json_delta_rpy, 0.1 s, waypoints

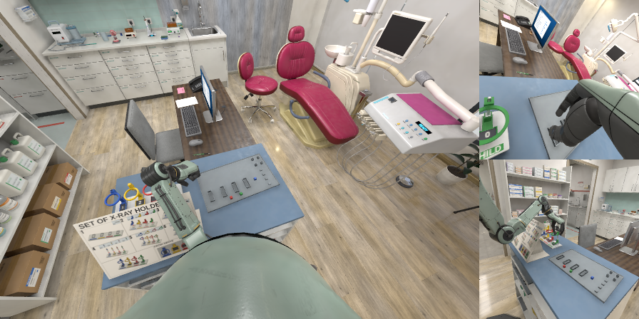R 556 264 183, 3 1 -100, 89 -46 2, 13, tips 19 33 149, 20 78 151, 8 53 90, -14 48 80. Base. Camera 107 2 895, 64 2 -77, 3 -100 0

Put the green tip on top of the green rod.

{"arm": {"position": {"x": 5.2, "y": -85.2, "z": -15.0}, "rotation": {"roll": -0.6, "pitch": 0.6, "yaw": -10.0}, "thumb": {"thumb_x": -0.1, "thumb_y": -0.2, "thumb_z": 0.0}, "index": {"index_x": 0.0, "index_y": 0.6, "index_z": 0.2}, "middle": {"middle_x": -0.1, "middle_y": 0.2, "middle_z": -0.5}, "ring": {"ring_x": 0.0, "ring_y": 0.5, "ring_z": -0.5}}}
